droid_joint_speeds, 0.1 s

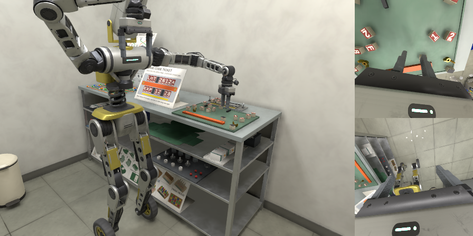R joints 148 39 -115 99 -45 98 -126, 365 -173 1267, 0 0 -100, 0 -100 0, 110. L joints 65 79 -73 92 -95 82 77, 405 466 943, 0 0 -100, 90 -43 0, 37. Torso joints 463. Base. Camera 1060 -731 1326, -62 71 -34, 75 66 2

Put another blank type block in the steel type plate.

[0.01, 0.01, 0.00, 0.01, 0.00, 0.00, 0.00, 0.00, -0.06, -0.34, -0.02, 0.03, -0.18, -0.04, 0.79, 0.67, 0.000, 0.000, 0.000, 0.00]
